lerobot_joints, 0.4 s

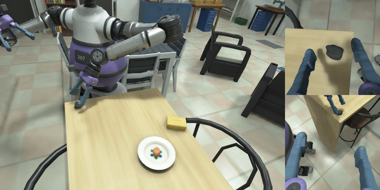R joints 66 33 -34 106 -77 89 -10, 448 -81 228, -3 78 -63, 98 -12 -18, 100. L joints -50 123 40 129 -114 39 54, 477 229 54, 53 -27 -80, -45 -89 0, 75. Torso joints 266. Camera 920 694 552, -74 -26 -61, -40 91 9
{"right_j1.pos": 65.8, "right_j2.pos": 32.8, "right_j3.pos": -34.1, "right_j4.pos": 106.4, "right_j5.pos": -76.9, "right_j6.pos": 89.0, "right_j7.pos": -9.5, "right_grip.pos": 100, "left_j1.pos": -49.8, "left_j2.pos": 122.6, "left_j3.pos": 39.7, "left_j4.pos": 128.7, "left_j5.pos": -114.5, "left_j6.pos": 38.6, "left_j7.pos": 54.3, "left_grip.pos": 75, "t1.pos": 266.5}

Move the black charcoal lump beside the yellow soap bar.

{"right_j1.pos": 65.8, "right_j2.pos": 32.8, "right_j3.pos": -34.1, "right_j4.pos": 106.4, "right_j5.pos": -76.9, "right_j6.pos": 89.0, "right_j7.pos": -9.6, "right_grip.pos": 100, "left_j1.pos": -53.9, "left_j2.pos": 125.7, "left_j3.pos": 37.2, "left_j4.pos": 127.3, "left_j5.pos": -124.2, "left_j6.pos": 35.4, "left_j7.pos": 63.2, "left_grip.pos": 75, "t1.pos": 266.6}
